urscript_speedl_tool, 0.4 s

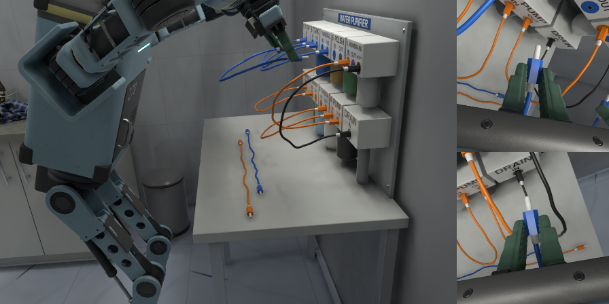R 145 154 939, 46 88 -5, -12 0 -99, 15. L 140 159 1137, 53 77 -36, 23 -54 -81, 15. Base. Camera 529, -3 39 92, 100 7 0

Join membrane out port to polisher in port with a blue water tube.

speedl(in_tool([0.092, -0.063, 0.120, 0.13, -0.01, -0.24]), a=5) # right
rq_move(255) # right
speedl(in_tool([0.088, 0.045, 0.127, -0.35, -0.14, 0.30]), a=5) # left
rq_move(255) # left
set_base([0.000, 0.000, 0.000])
